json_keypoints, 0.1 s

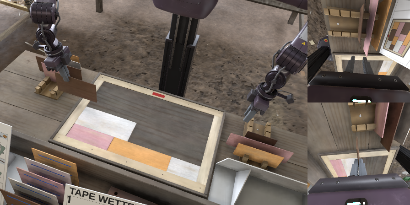R 463 -356 134, 0 26 -97, -100 0 0, 2. L 385 383 147, 8 -17 -98, 100 -1 9, 24. Base. Camera 1226 204 979, -67 -16 -73, -32 94 9
{"right": {"points": [463.0, -386.5, 249.5, 473.8, -355.8, 133.5, 451.7, -355.7, 133.5]}, "left": {"points": [374.5, 404.1, 264.6, 406.4, 383.2, 148.8, 362.7, 383.5, 144.9]}, "base": [0.0, 0.0, 0.000]}

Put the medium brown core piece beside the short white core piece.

{"right": {"points": [463.9, -332.4, 249.9, 474.6, -301.5, 134.0, 454.6, -301.5, 133.9]}, "left": {"points": [374.0, 404.3, 264.3, 405.9, 383.4, 148.4, 362.3, 383.7, 144.6]}, "base": [-0.1, 0.0, 0.000]}
